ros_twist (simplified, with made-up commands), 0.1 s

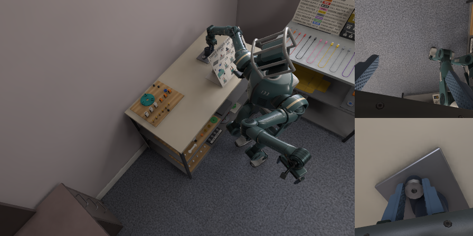R -44 -783 42, 1 0 -100, -6 100 0, 28. L 314 475 379, 0 0 -100, 0 -100 0, 110. Base. Camera 800 590 1548, -13 -51 -85, -87 47 -15

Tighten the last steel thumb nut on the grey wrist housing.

right_twist: {linear: {x: 0.000, y: 0.004, z: -0.001}, angular: {x: 0.06, y: 0.00, z: -1.99}}
right_gripper: {position: 0.025}
left_twist: {linear: {x: 0.000, y: 0.000, z: 0.000}, angular: {x: 0.00, y: 0.00, z: 0.00}}
left_gripper: {position: 0.110}
cmd_vel: {linear: {x: 0.000, y: 0.000}, angular: {z: 0.00}}
